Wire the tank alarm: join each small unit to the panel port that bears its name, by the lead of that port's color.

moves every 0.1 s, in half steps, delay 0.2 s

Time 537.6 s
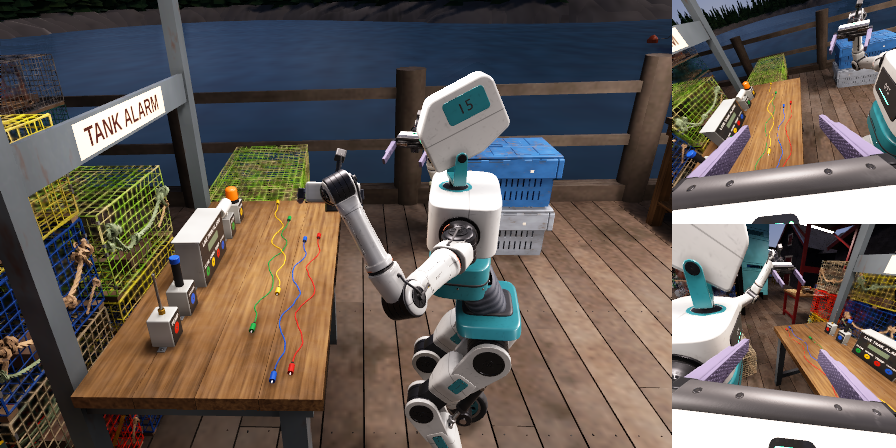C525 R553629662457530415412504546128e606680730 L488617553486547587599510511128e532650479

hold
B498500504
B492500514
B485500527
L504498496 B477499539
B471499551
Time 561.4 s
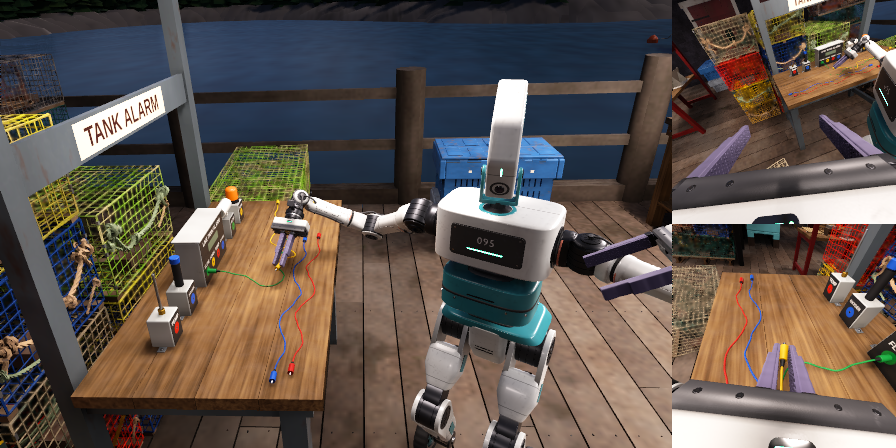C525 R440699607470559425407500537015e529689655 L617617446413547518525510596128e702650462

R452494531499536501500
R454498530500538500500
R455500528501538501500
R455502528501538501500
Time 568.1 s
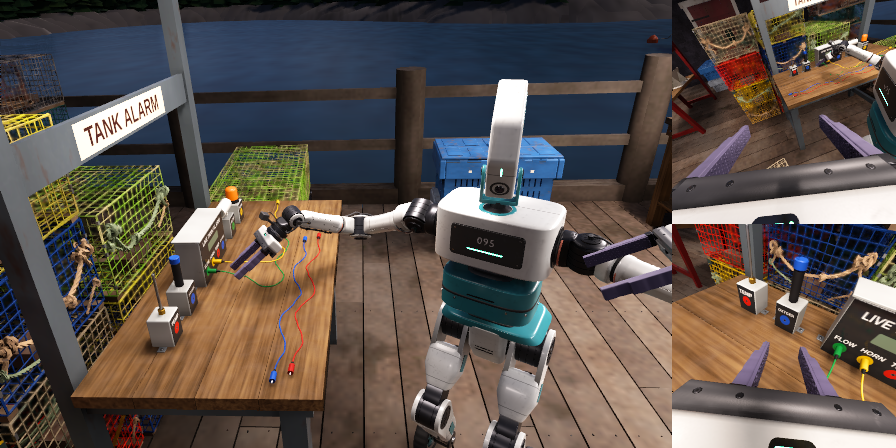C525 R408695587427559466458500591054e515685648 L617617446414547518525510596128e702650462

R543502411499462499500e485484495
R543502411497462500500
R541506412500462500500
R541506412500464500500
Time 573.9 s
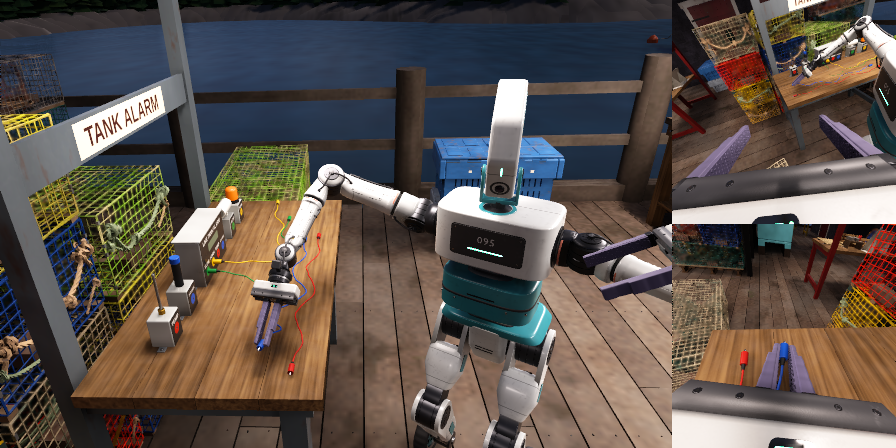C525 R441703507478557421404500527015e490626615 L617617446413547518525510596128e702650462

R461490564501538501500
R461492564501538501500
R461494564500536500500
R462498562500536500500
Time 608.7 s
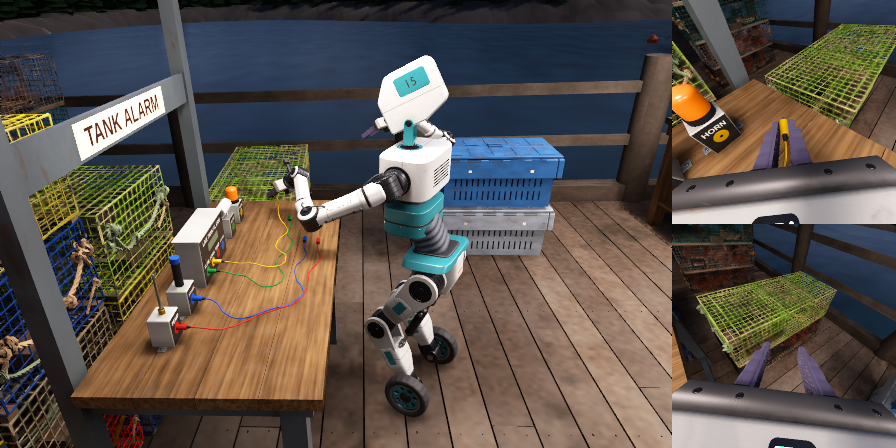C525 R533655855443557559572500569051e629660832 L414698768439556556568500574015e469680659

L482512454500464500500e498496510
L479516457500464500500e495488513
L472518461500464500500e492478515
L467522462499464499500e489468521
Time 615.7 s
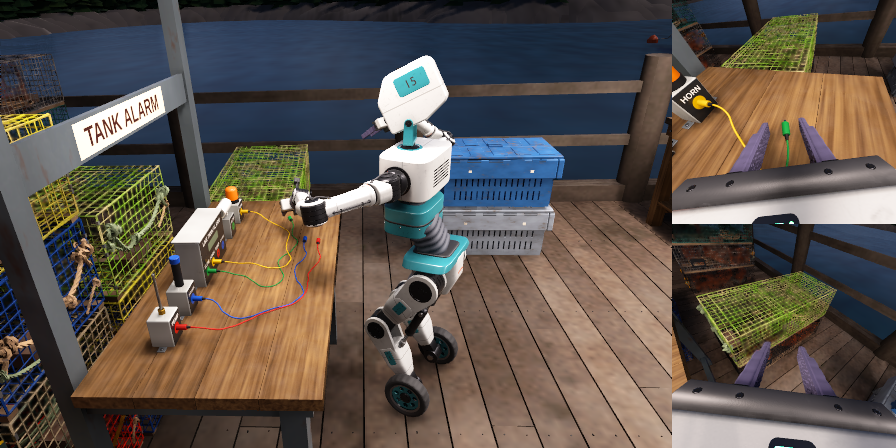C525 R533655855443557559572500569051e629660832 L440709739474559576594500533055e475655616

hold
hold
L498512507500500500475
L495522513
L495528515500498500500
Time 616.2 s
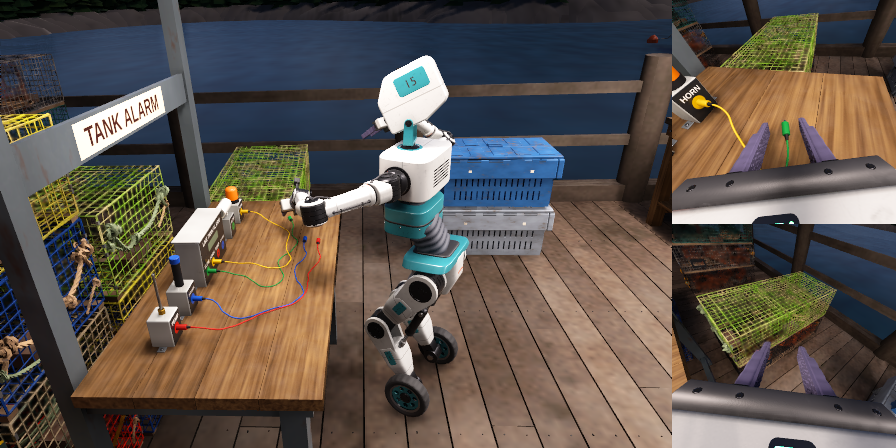C525 R533655855443557559572500569051e629660832 L440709739473559576594500533055e475655616

L497526514
L497522511
L497520506
L498514504
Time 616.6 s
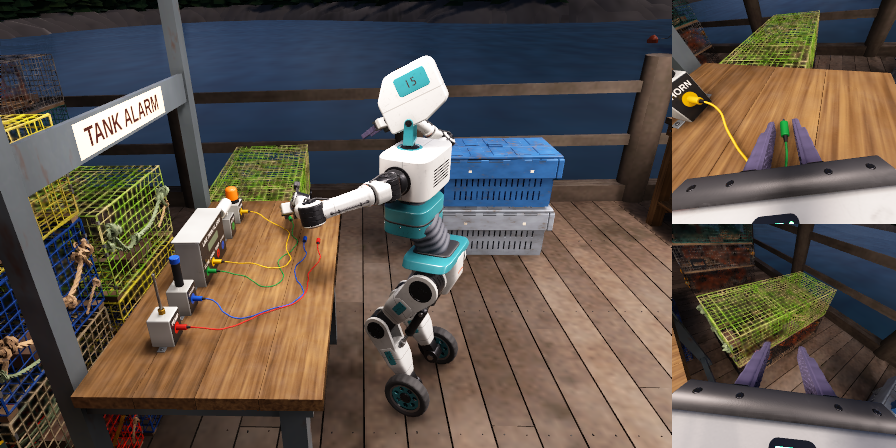C525 R533655855443557559572500569051e629660832 L439714742473559576594500534032e473657620

L498510504
L499506501
hold
hold
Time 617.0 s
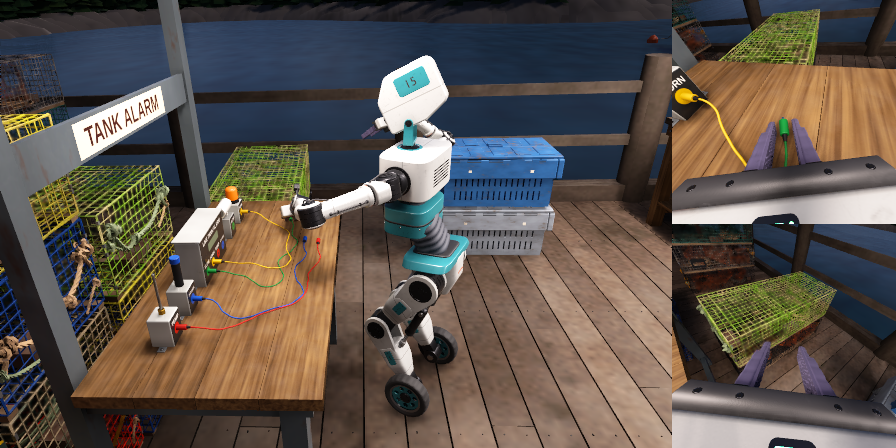C525 R533655855443557559572500569051e629660832 L439718744473559576594500534029e472659621

hold
L500502500499500499471
hold
hold
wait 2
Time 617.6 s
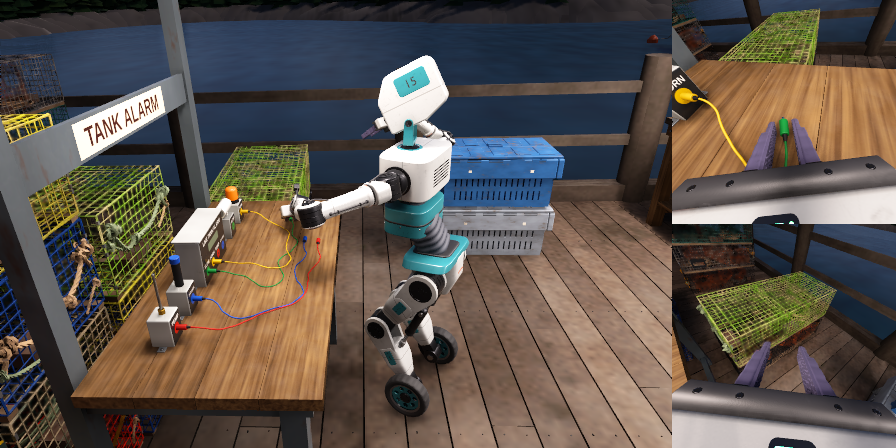C525 R533655855443557559572500569051e629660832 L439718744473560576594500534029e472659621

hold
L500498500
L499480499500498500500
L496458496500496500500
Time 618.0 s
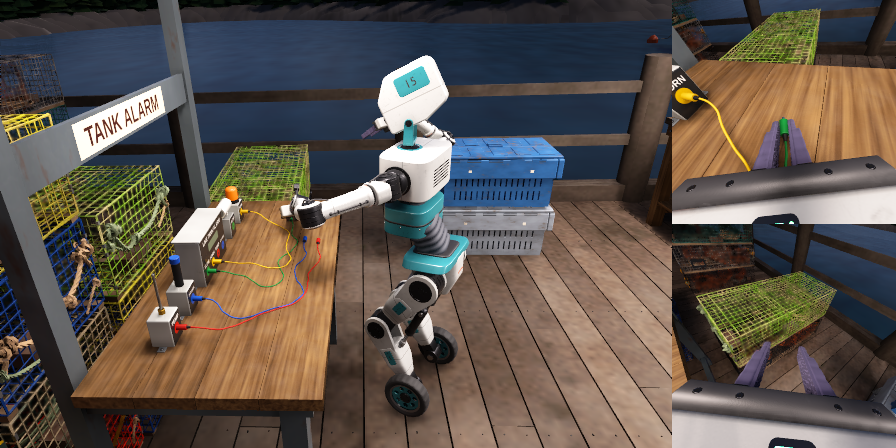C525 R533655855443557559572500569051e629660832 L438718743473560576594500534015e472659621

L488442487500486500500e505478487
L480440478500474500500e506484486
L470446468501466501500e508488485
L463456461501464501500e508494488
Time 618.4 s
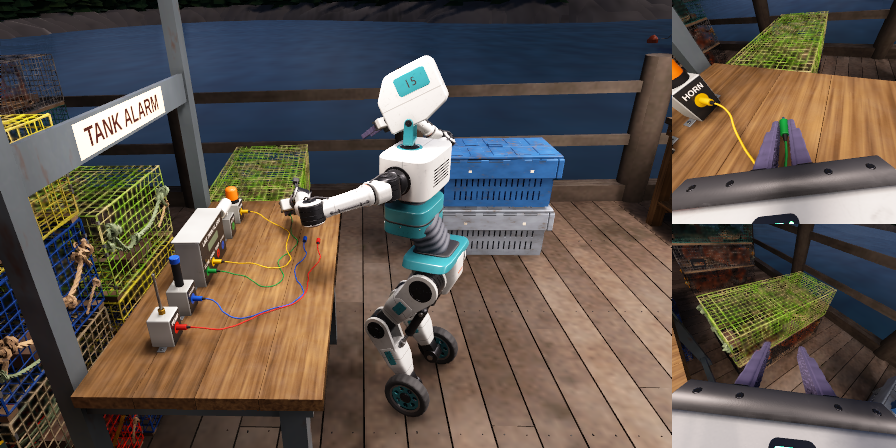C525 R533655855443558559572500569051e630660832 L437710742469560574592500539015e473656619

L462466456500464500500e506496489
L461480455500464500500e503498497
L459488456499464501500
L456494456499464501500
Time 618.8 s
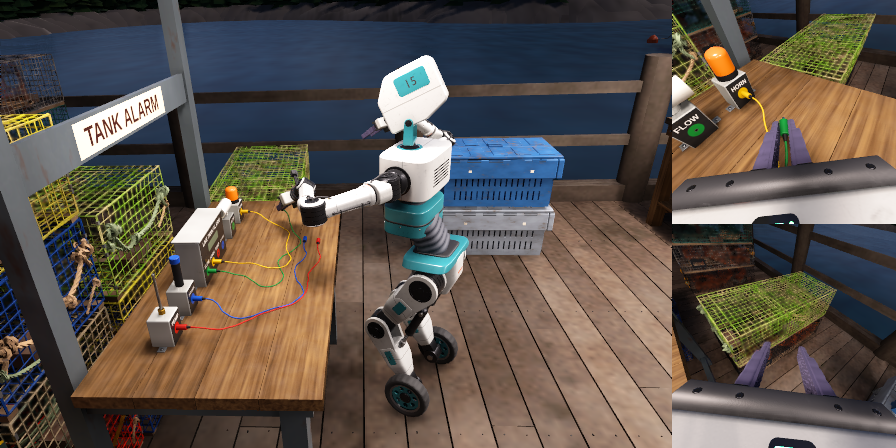C525 R533655855443557559572500569051e630660832 L429699732448559562577500564015e474655617

L456498456500464500500
L456504456500464500500
L455510460500464500500
L453514462500462500500
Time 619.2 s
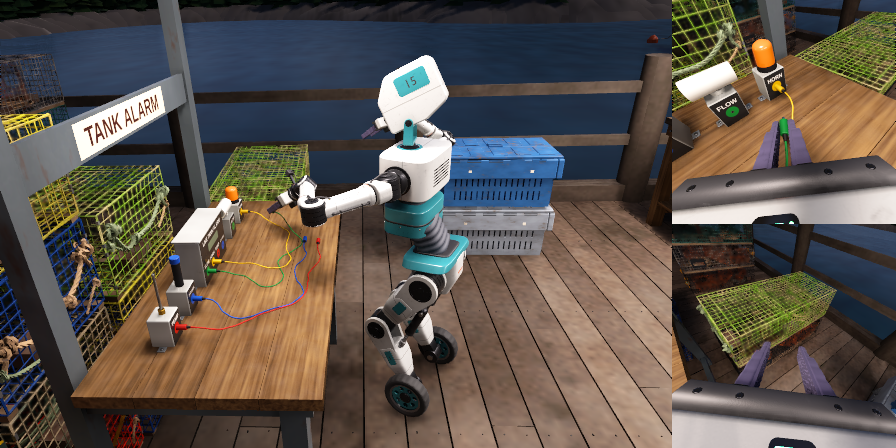C525 R533655855443557559572500569051e630660832 L419698722433559545556500583015e474655617

L450518464499464501500e485506531
L449520469499464501500e483504532
L444524473500464500500
L443528477500466500500
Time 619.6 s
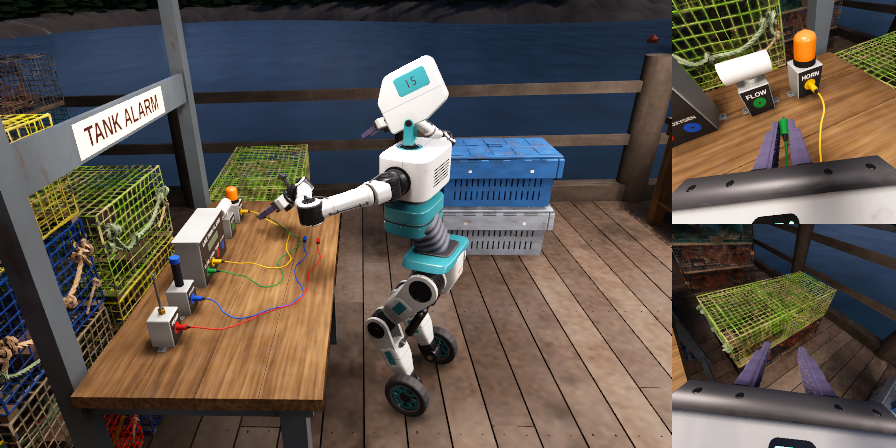C525 R533655855443557559572500569051e630660832 L409702714423559525531500595015e472657622

L441524484500472500500
L444518492500480500500
L455512498499490501500
L467508500
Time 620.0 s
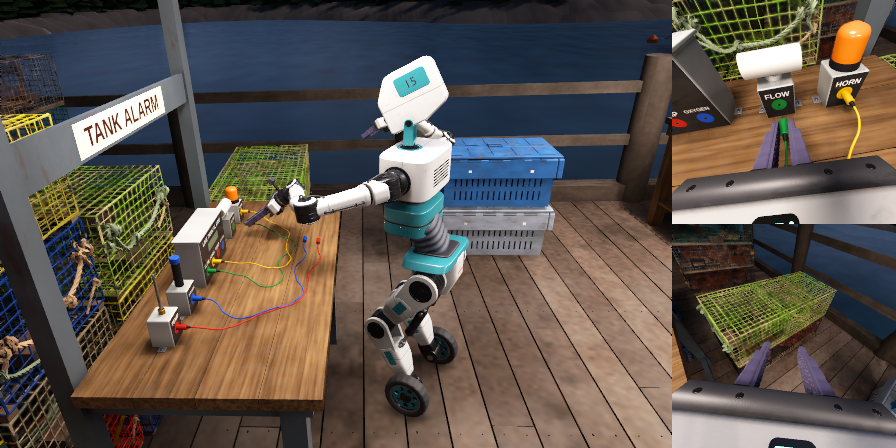C525 R533655855443557559572500569051e629660832 L397707710420559508509500600015e468659631

L483502499
hold
hold
hold
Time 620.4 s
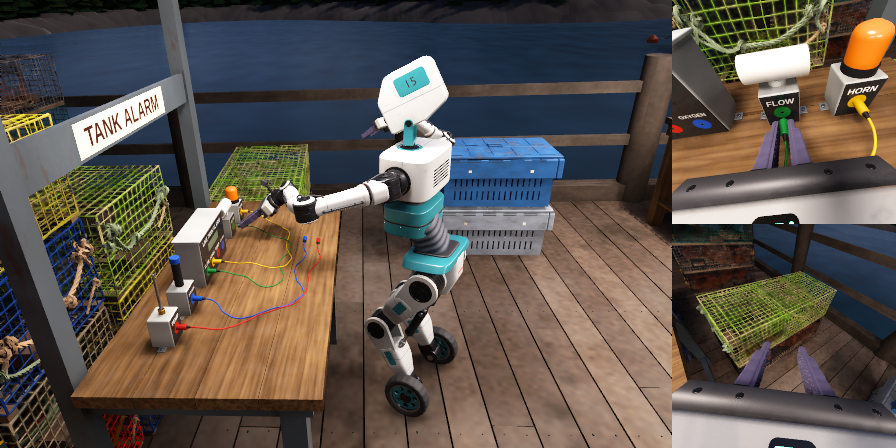C525 R533655855443557559572500569051e629660832 L390709709419559504505501600015e467661636

hold
L494500500
L489502500
L487502501
L487500501
L486500502
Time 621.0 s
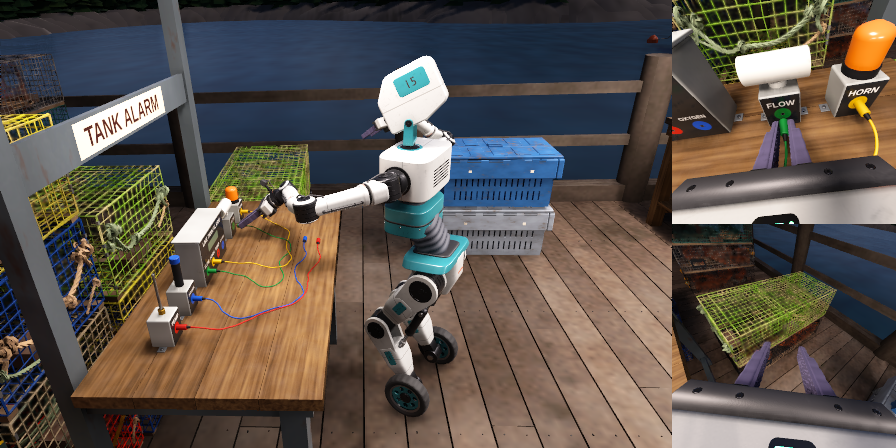C525 R533655855443557559572500569051e629660832 L388709709419559504505501600015e466661636

L484498501
L483498502
L477498502
L474498502
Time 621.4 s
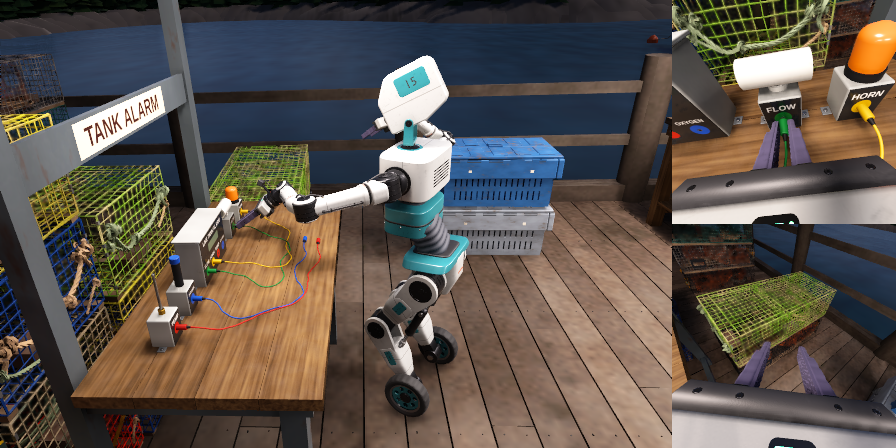C525 R533655855443557559572500569051e629660832 L386709709420559503505501600015e466661637

L473498500
L477498502
hold
hold
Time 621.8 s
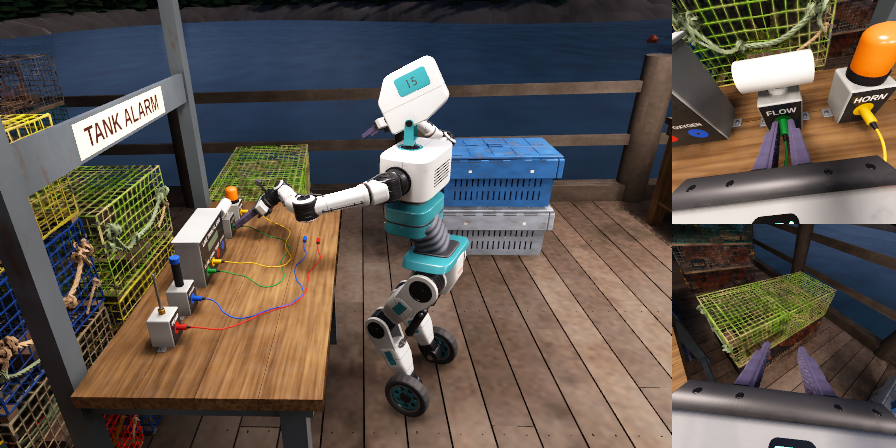C525 R534655855443557559572500569051e629660832 L384709709420560503505501600015e466661638

L487498501
L494498500
L500498500
L503498500
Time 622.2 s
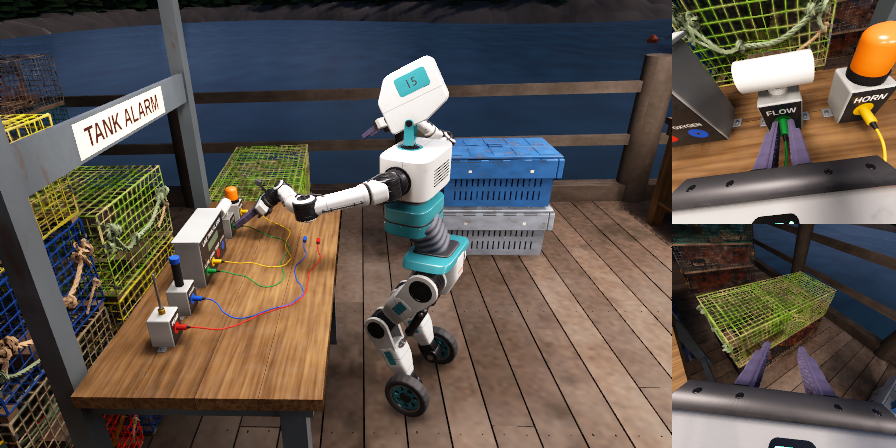C525 R533655855443557559572500569051e629660832 L384709709420560503505501600015e466661638

hold
hold
L503498500501500501539
hold
L503498500500500500500
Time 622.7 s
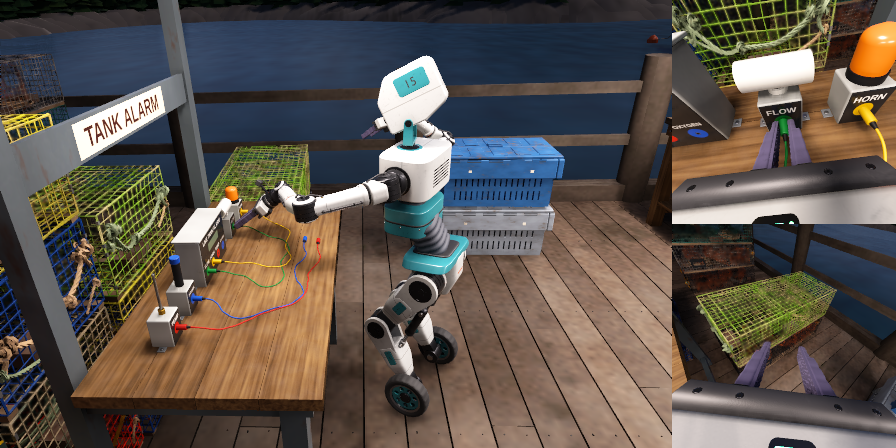C525 R533655855443557559572500569051e629660832 L384709709420559504505501600015e466661637

hold
hold
hold
L507490499
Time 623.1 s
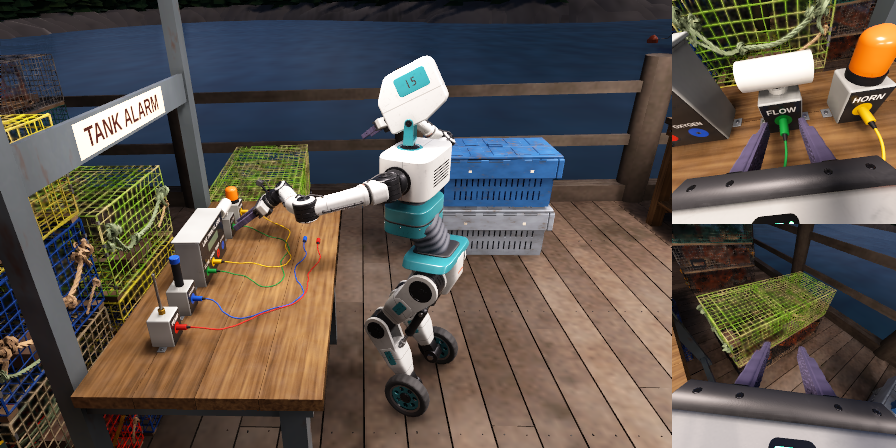C525 R533655855443557559572500569051e629660832 L385708709419559504505500600054e466661637

L520474495e502484487
L534462490500506500500e507474466
L547462486500520500500e518478440
L553468483499530499500
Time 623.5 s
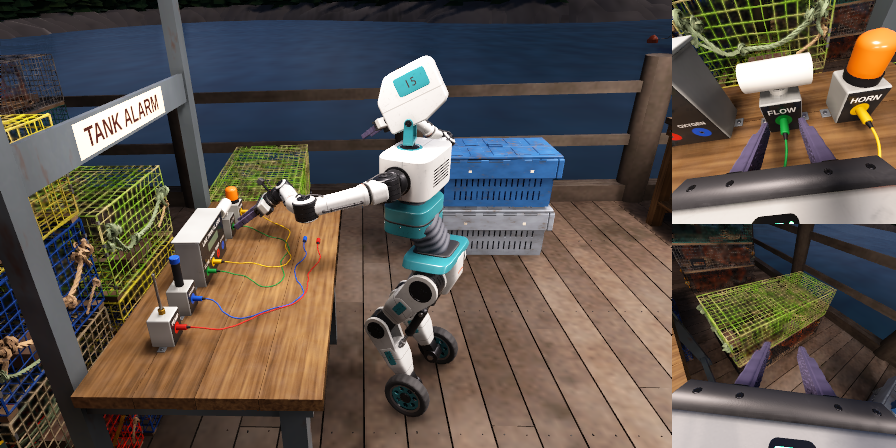C525 R533655855443558559572500569051e630660832 L387706709419559504505500600054e466659636

L552474482499534499500
L552482482499534499500
L550488483500534497500
L547490483500536497500
